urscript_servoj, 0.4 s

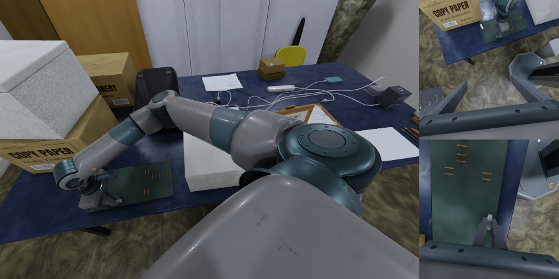R joints 73 3 -100 87 -107 78 31, 529 95 775, -1 0 -100, -83 56 0, 12. L joints 108 95 -83 136 108 -90 -1, 373 415 1113, 21 -22 -95, -71 -70 0, 128. Torso joints 730. Base. Head -45 52. Camera 108 -50 1449, 44 -44 -78, -70 -71 0
servoj([1.2726, 0.0593, -1.7509, 1.5204, -1.8621, 1.3653, 0.5390]) # right
rq_move(230) # right
servoj([1.8803, 1.6499, -1.4445, 2.3820, 1.8818, -1.5768, -0.0130]) # left
rq_move(0) # left
set_torso([0.730])
set_base([0.000, 0.000, 0.0000])
set_head([-0.7786, 0.9014])

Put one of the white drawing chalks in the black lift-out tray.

servoj([1.3348, 0.1095, -1.7083, 1.6305, -1.8223, 1.4250, 0.6390]) # right
rq_move(237) # right
servoj([1.8809, 1.6493, -1.4438, 2.3835, 1.8821, -1.5772, -0.0108]) # left
set_base([0.000, 0.000, -0.0001])
set_head([-0.7760, 0.8990])
